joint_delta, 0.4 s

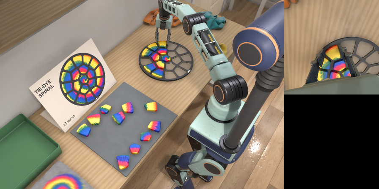R joints 32 73 -1 40 1 67 31, 610 -374 39, 0 0 -100, -90 -44 0, 55. Torso joints 375. Base. Camera -95 760 1224, 36 -47 -80, -79 -61 0

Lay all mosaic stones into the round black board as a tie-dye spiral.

R500503500498500499500515 B500500500
